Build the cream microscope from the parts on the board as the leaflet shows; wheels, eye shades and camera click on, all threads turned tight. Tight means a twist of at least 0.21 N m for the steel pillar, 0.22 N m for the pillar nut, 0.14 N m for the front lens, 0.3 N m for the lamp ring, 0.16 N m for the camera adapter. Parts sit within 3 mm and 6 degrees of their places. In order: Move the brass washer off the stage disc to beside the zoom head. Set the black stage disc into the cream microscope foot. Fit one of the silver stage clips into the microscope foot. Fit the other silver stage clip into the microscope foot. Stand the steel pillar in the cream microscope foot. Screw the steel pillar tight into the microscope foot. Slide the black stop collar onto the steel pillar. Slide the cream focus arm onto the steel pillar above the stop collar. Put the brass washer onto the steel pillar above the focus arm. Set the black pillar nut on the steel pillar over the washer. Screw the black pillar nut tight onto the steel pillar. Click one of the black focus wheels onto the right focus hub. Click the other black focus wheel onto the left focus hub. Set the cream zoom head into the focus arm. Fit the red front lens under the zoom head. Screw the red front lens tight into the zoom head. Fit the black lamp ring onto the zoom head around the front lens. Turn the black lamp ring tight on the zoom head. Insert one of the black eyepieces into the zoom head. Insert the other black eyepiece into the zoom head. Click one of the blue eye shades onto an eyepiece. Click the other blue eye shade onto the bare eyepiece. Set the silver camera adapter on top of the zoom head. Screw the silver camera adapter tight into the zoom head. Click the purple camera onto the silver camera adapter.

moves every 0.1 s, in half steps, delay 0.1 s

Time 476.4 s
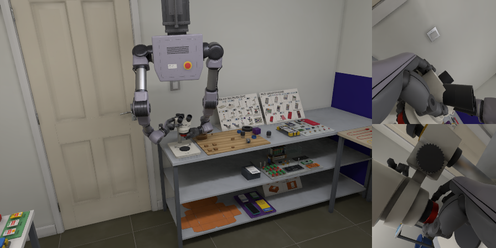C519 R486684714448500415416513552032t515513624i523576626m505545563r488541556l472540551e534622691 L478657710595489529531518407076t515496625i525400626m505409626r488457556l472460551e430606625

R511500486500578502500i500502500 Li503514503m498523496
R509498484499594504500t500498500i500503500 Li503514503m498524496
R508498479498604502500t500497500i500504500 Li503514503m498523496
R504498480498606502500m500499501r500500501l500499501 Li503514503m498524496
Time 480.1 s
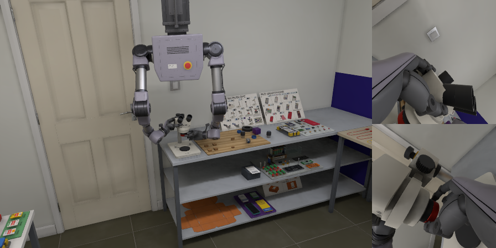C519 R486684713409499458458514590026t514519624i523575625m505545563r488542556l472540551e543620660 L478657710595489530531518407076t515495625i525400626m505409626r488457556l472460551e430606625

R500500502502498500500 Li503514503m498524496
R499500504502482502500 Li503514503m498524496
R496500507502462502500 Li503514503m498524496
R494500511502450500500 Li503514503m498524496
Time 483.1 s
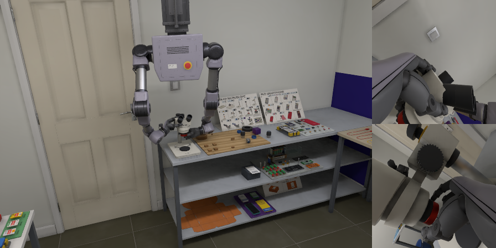C519 R486684713449499414414513550043t515507624i524586625m505543570r488542560l472539555e534621692 L478657710595489530531518407076t515495625i525400626m505409626r488457556l472460551e430606625

R506500511500502498500t500502500i500498500r500499504l500499503 Lt501486500i501504501m499507500
R514500523r500499503l500499502 Lt500501500i500501500m500500501
R523498535503502496500 Li500501500m500499500
R529498547503502496500m500500501 Li500499500m500499500
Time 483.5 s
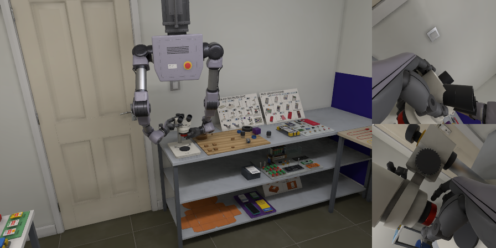C519 R488684717449500414415514551040t515509624i524584625m505543574r489541565l473538559e536621696 L478657710595489530531518407079t515498625i525399626m505409627r488457556l472460551e430606625

R531500547503504495500 Lt500499500m500498499
R529500547503504495500 L498500498t500500501m500497500
R527500540 L485502495t500507500i500498499m500492500r500501502l500501502
R520498535501502496500 L467504491t500510499i500497499m500491500r500501505l500501504
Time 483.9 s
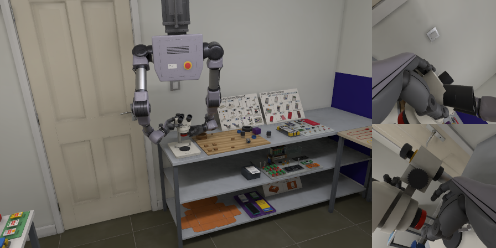C519 R494684727447504416417516553040t515509624i524584625m505543574r489540566l473538559e540618706 L477657710595489530531518407082t515500625i526398626m505406626r488457556l472460551e429606625

R509500518 L443502491503502505500t500508499i500496499m500493499r500501506l501502505
L425496495506506511500r500501506l500501505
L421476527514516529500r500501505l500501504
L427458559522524545500r500501504l500500503
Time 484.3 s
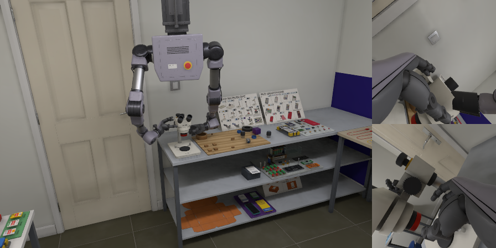C519 R496684731446505416418517554040t515509624i524584625m505543574r489540566l473538559e540618708 L464657709597495526526523406096t515509624i526395625m505398626r489459563l473462557e412605626

L430446574526528554500
L432444574527528557500
L437446571528526555500
L437446571528528555500
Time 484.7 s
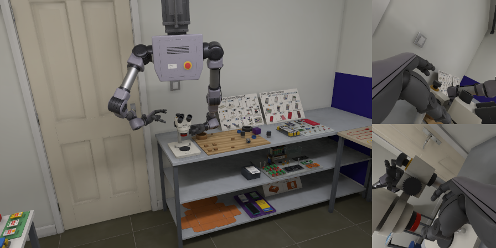C519 R496684730446505416418517554040t515509624i524584625m505543574r489540566l473538559e540618708 L448647723594532507491545411096t515509624i526394624m505398625r489460566l473462559e383598636

L437446571526528554500i500501500
L439448571526528554500
L439448569528528555500i500502501
L441450568528528555500i500502501
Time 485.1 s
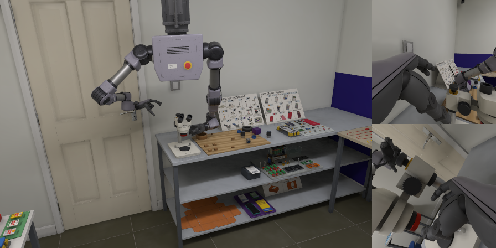C519 R496684731446504416418517554040t515509624i524584625m505543574r489540566l473538559e540618708 L433637738573568498452549427096t515509624i526396624m505398625r489460566l473462559e361585654

L441450570527528557500
L441450570527528557500
L439452567525528556500
L440454565525528556500
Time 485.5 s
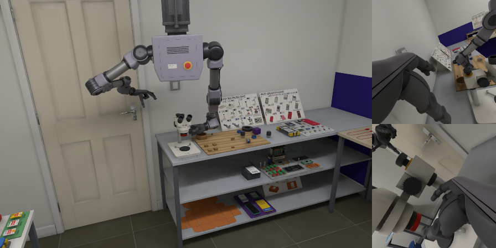C519 R496684731446504416418517554040t515509624i524584625m505543574r489540566l473538559e540618708 L419626753538592502420534450096t515509624i526398625m505398625r489460566l473462559e354578668

L440454565527528557500
L440454565527528557500
L440456563528528555500
L441458561528528555500
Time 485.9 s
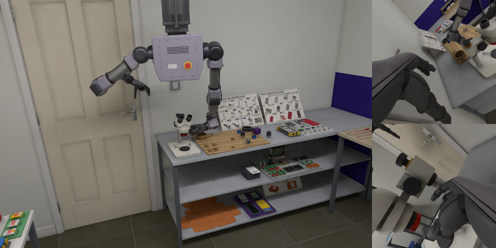C519 R496684730446504416417517554040t515509624i524584625m505543574r489540566l473538559e540618708 L403616768498598518404503473096t515509624i526398625m505398625r489460566l473462559e360588682

L454470546520522543500
L469480533513516529500
L485490515507508516500
L495498503503504507500
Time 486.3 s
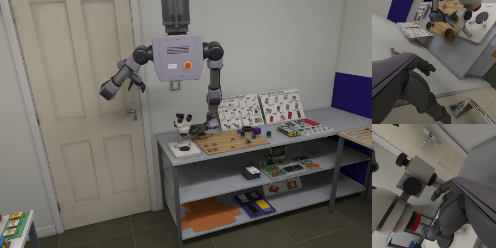C519 R496684731446505416417517554040t515509624i524584625m505543574r489540566l473538559e540618708 L393609778476591533403479486096t515509624i526398625m505398625r489460566l473462559e367594691

hold
L502502500
hold
hold
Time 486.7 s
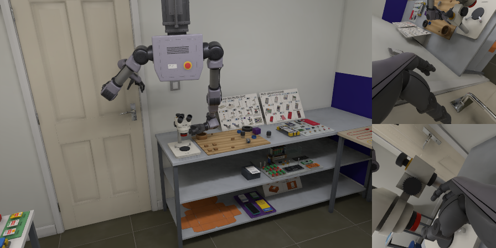C519 R496684730446505416417517554040t515509624i524584625m505543574r489540566l473538559e540618708 L393609778474591533403478487096t515509624i526398625m505398625r489460566l473462559e367595692

B499494505
B497481515
B496467527
B495455537
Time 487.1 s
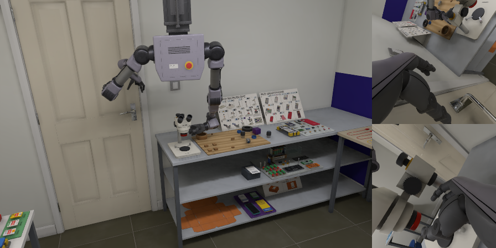C519 R499684730449504414416517551040t515509624i524584625m505543574r489540566l473538559e546618709 L395609775473591532404478484096t515509624i526398625m505398625r489460566l473462559e374595686

B494446544
B494442547
B494441549
B494444547
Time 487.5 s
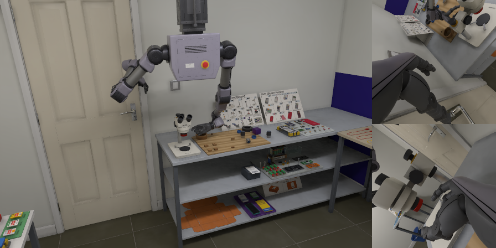C519 R515684730461504408410517539040t515509624i524584625m505543574r489540566l473538559e564618717 L405609761469591529407478471096t515509624i526398625m505398625r489460566l473462559e397595669

B494449542
B495459534
B497472523
B498486512
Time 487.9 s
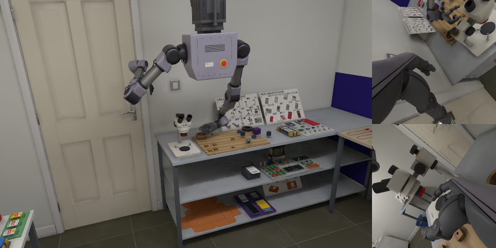C519 R528684732472505404406517529040t515509624i524584625m505543574r489540566l473538559e577618724 L416610749466591525411478460096t515509624i526398625m505398625r489460566l473462559e416595658

hold
hold
hold
hold
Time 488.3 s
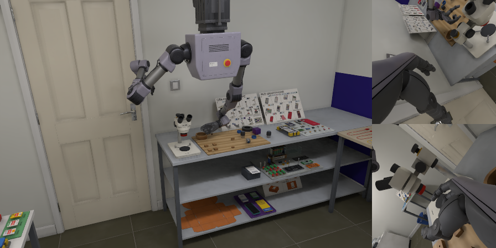C519 R528684733473504404405517528040t515509624i524584625m505543574r489540566l473538559e578618724 L416609748466591524412477459096t515509624i526398625m505398625r489460566l473462559e417595658

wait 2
Ri500501501m500500501
Rt500495501i501507501m500501513r500499506l500499502
Rt500487501i501513501m500513534r501500526l501498518
Rt500482500i502518499m500542547r499526551l498513541
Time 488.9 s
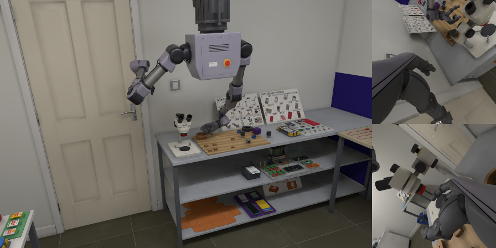C519 R529684733473505404405517528044t515506625i524588626m505543582r489539569l473537560e578618724 L416609748466591524412478459096t515509624i526398625m505398625r489460566l473462559e417595658

Rt501484498i501512499m500554536r495562549l491547546
Ri501508498m500546517r495565529l488561527
Rm500527502r497537506l490546506
Rt500499500m500513500r499516498l495524494
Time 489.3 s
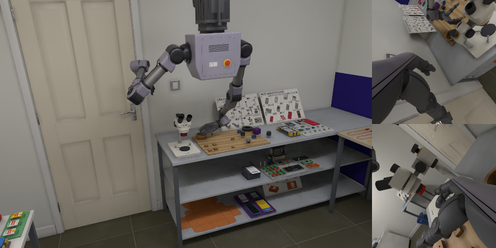C519 R529684733473504404405517527096t515488623i526604625m505597626r485598624l464586609e578618724 L416609748466591524412478459096t515509624i526398625m505398625r489460566l473462559e417595658

Rl498510496
R509502508505502497500l499506497
R525502519509504494500
R552504537519508487500
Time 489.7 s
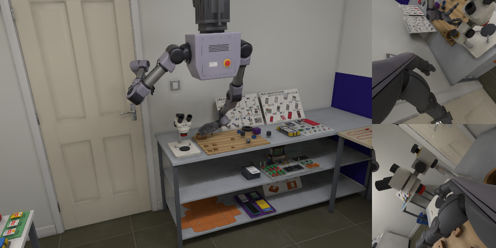C519 R530684734472507404406518529096t515488623i526603625m505606626r484606622l460602603e580619722 L416609748466591524412478459096t515509624i526398625m505398625r489460566l473462559e417595658

R577506554529512479500
R593508564535514477500
R596508568538514475500
R596508568538516473500
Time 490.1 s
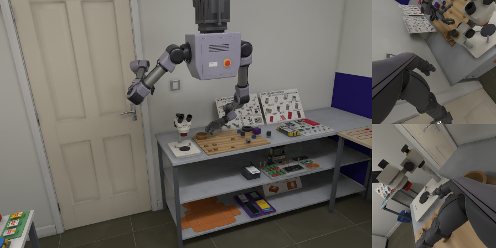C519 R547687747467533412412523542096t515488623i526603625m505606626r484606622l460602603e596620715 L416609748466591524411478459096t515509624i526398625m505398625r489460566l473462559e417595658

R598508569538516473500
R599510567538516473500
R594510568538516475500
R597512566540516473500
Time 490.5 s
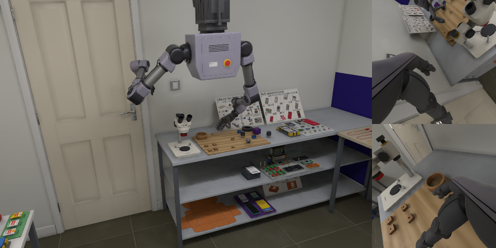C519 R568690763467564430423525559096t515488623i526603625m505606626r484606622l460602603e612617712 L416609748466591524411478459096t515509624i526398625m505398625r489460566l473462559e417595658

R595512566538516473500
R597512566538516473500
R595512566540516473500
R597514566540516473500
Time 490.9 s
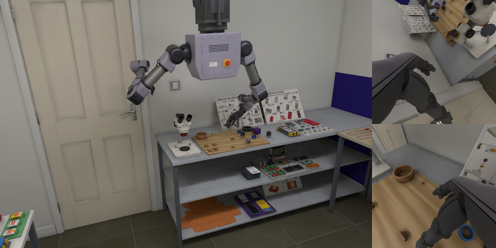C519 R589693779475586456436520574096t515488623i526603625m505606626r484606622l460602603e623613710 L416609748466591524411478459096t515509624i526398625m505398625r489460566l473462559e417595658

R593514566538514473500
R595516566540516471500
R591516563538516473500
R577514552531512478500
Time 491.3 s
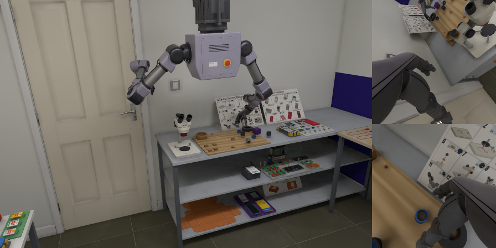C519 R610696795490598485448508585096t515488623i526603625m505606626r484606622l460602603e628610710 L416609748466591524411478459096t515509624i526398625m505398625r489460566l473462559e417595658

R553510539524508484500
R531508520515506489500
hold
hold
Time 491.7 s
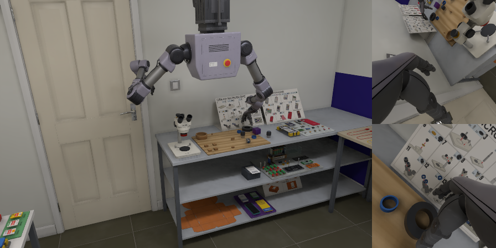C519 R620698803500600500453500588096t515488623i526603625m505606626r484606622l460602603e628610711 L416609748466591524412478459096t515509624i526398625m505398625r489460566l473462559e417595658

hold
hold
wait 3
R500502500
hold
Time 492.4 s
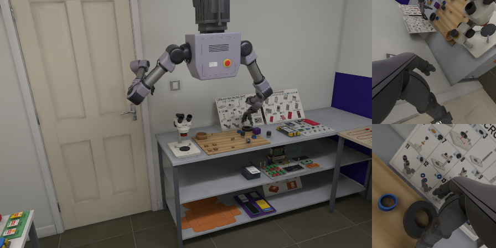C519 R620698802500600500453500588096t515488623i526603625m505606626r484606622l460602603e627610711 L416609748466591524412478459096t515509624i526398625m505398625r489460566l473462559e417595658

hold
R500502500
R498514500
R498528500
R498536500
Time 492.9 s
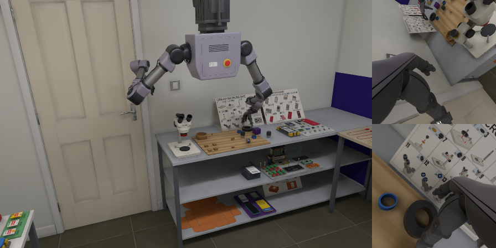C519 R620700802500600500453500588096t515488623i526603625m505606626r484606622l460602603e625611713 L416609748466591524412478459096t515509624i526398625m505398625r489460566l473462559e417595658

R500536502
R500532502
R500528500
R500516498
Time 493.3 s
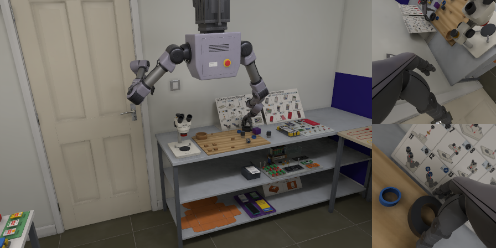C519 R620708802500600500453500588096t515488623i526603625m505606626r484606622l460602603e621612718 L416609748466591524412477459096t515509624i526398625m505398625r489460566l473462559e417595658

hold
R500500500
hold
Rt500506501i500499500m500498499r500498500l500499501
Rt500509501i500496500m500495499r500495500l501496502
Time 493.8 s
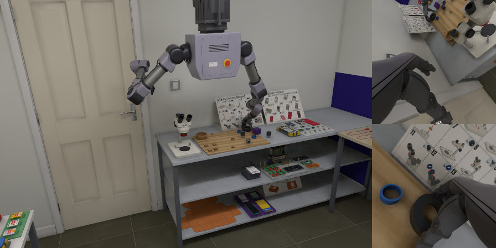C519 R620709802500600500453500588096t515489623i526603625m505606625r484606622l460601604e620612719 L416609748466591524412478459096t515509624i526398625m505398625r489460566l473462559e417595658

Rt500509501i500496500m500495500l501497502
Rt500507501i500504499m500494501r500496500
Rt500501501m500494501r500496500l500498501
Rm500495500r500496500l501496502
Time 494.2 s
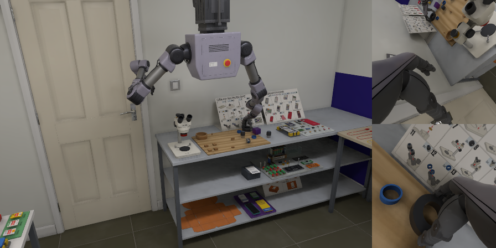C519 R620709802500600500453500588090t515496624i526602626m505599626r484600622l461597606e620612718 L416609748466591524412478459096t515509624i526398625m505398625r489460566l473462559e417595658

Rt500502501m500501500r500496500l501498501
Rt500511501i500497501m500501500
Rt500518501i500493502m500498500
Rt500519501i499491502m500494500
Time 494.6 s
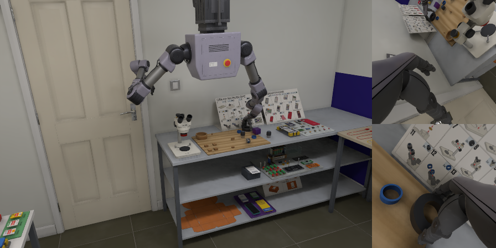C519 R620709802500600500453500588087t515500625i526602626m505601625r485596622l462595607e620612719 L416609748466591524412478459096t515509624i526398625m505398625r489460566l473462559e417595658

Rt500515501m500491500
Rt501514501i500491502
Ri500493502
Rt502515501
hold
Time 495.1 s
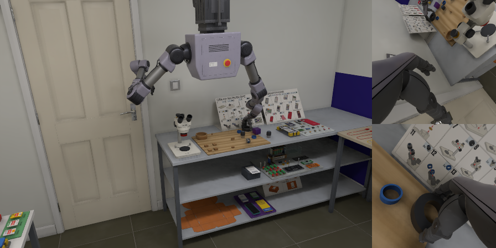C519 R620709802500600500453500588086t515500625i525601626m505600625r485596622l462595607e620612719 L416609748466591524412478459096t515509624i526398625m505398625r489460566l473462559e417595658

hold
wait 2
Lt500501500i500499500m500499500r500501505l500501501
Lt500502499i500498499m500498500r500498527l501503515
Lt500503499i500497499m500497500r498471551l499490539
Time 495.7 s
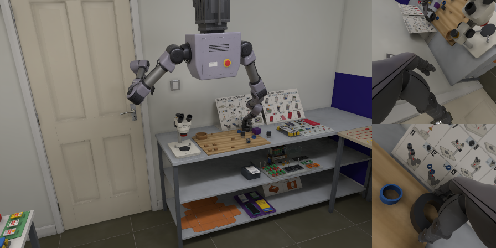C519 R620709802500600500453500588086t515500625i525601626m505600625r485596622l462595607e620612719 L416609748466591524412478459096t515510624i526398625m505397625r489461569l473463560e417595658

Lm500497500r496443550l492457547
Lr495442529l487436529
Lr497465507l490450508
Lr498483498l494473494
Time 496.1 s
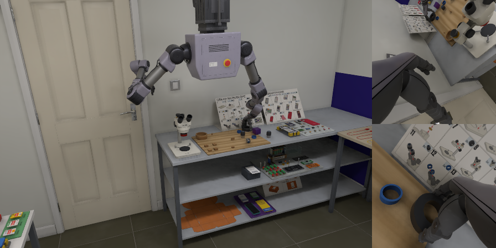C519 R620709802500600500453500588086t515500625i525601626m505600625r485596622l462595607e620612719 L416609748466591524412478459096t515512623i526395625m505394625r485406624l464414609e417595658

Lr499490498l498490495
R500490500
R500474500
R486456499502496502500
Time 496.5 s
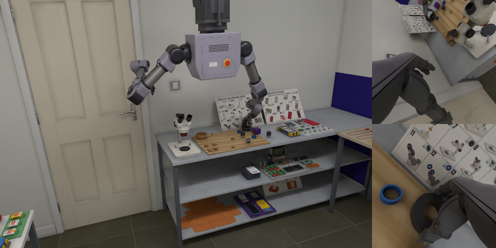C519 R620708802500600500453500588086t515500625i525601626m505600625r485596622l462595607e622612716 L416609748466591524412478459096t515512623i526395625m505394625r484394622l461400604e417595658

R457442500503488507500
R423442499506480511500
R396446497507474514500
R383454495507472516500 L505506507499496496500
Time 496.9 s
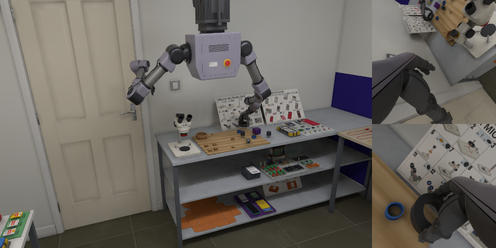C519 R608696802495600503444494583086t515500625i525601626m505600625r485596622l462595607e624612709 L416609748466591524412478459096t515512623i526395625m505394625r484393621l461400604e417595658

R376458496509470518500 L517518518495488487500
R378460498509468518500 L534534535489478475500
R380460500509470518500 L551550553483468464500
R374462499509468518500 L562562566478460455500
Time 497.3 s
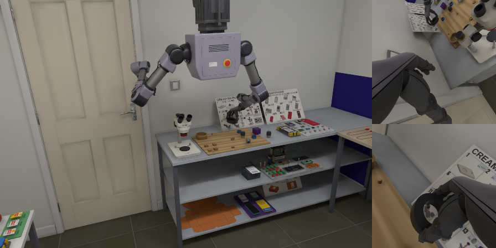C519 R581687801482598506428482567086t515500625i525601626m505600625r485596622l462595607e616616708 L422615753477596515415487449096t515512623i526395625m505394625r484393621l461400605e429605671

R374468497507468518500 L564564568477458453500
R370472498509468518500t500516501i500494502 L564568568477456453500
R371476501509468518500 L564568568477456453500
R372480499508468520500 L564570566477456453500
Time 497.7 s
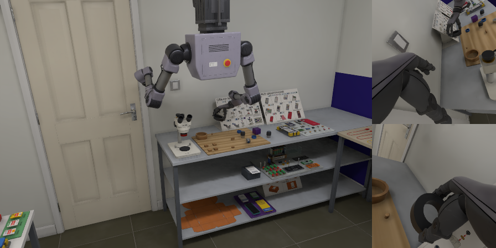C519 R553680800468595506417469547086t515500625i525601626m505600625r485596622l462595607e601620712 L437630768512599495434504425096t515512623i526395625m505394625r484393621l461400605e446611686

R374484499509468518500 L561568563478458455500
R368488498509468518500 L563572564479456453500
R372492499507468518500 L559570563481456453500
R374494499507468518500 L561572561481456453500
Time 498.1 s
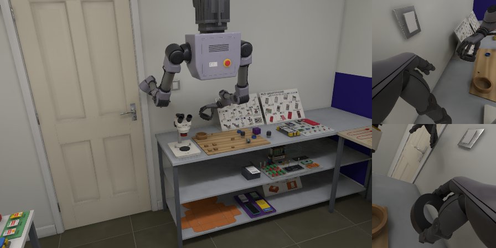C519 R524677799455589503414455524086t514499625i525601626m505599625r485596622l462595607e583618722 L452645782549587488463508407096t515512623i526395624m505394625r484393621l461400605e455611695

R371496501509468518500 L563574562479454453500
R388496500507474514500 L566574556480458457500
R423496499506482509500 L566570548483464464500
R456500497503488505500 L563562533489474473500
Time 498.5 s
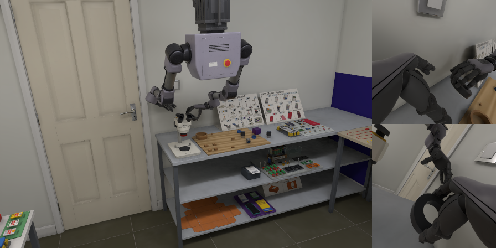C519 R498676798445583497417445503086t514499625i525601626m505599625r485596622l462595607e567610737 L468659795577563495494500400096t515512623i526395624m505394625r484393621l461400605e462609703

R484500499 L546542513496486489500
Rt502516501 L526524501
L511512498
hold
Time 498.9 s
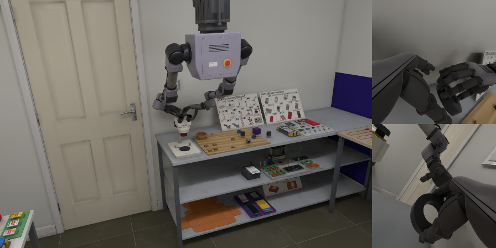C519 R495676797444583495417444499086t515499625i525601626m505599625r485596622l462595607e565609739 L477667798583556500503496400096t515512623i526395624m505394625r484393621l461400605e466609705

hold
hold
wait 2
R502498502 L496500499
hold
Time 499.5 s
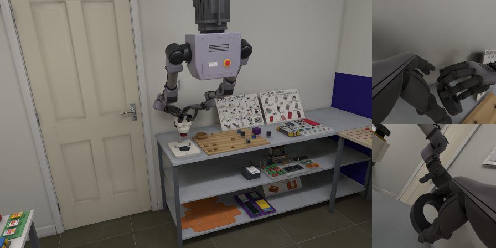C519 R495676798444583495417444500086t515499625i525601626m505599625r485596622l462595607e565609739 L477667798583556501503496400096t515512623i526395624m505394625r484393621l461400605e466609704

hold
hold
L510506502
L520512502502502500500
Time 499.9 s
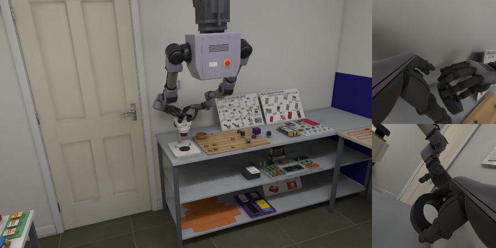C519 R495676798444583495417444500086t515499625i525601626m505599625r485596622l462595607e565609739 L477668798583556501503496400096t515512623i526395624m505394625r484393621l461400605e466609705

R500500500 L528516502
L528520502
L530520502502500498500
L532520502502502498500
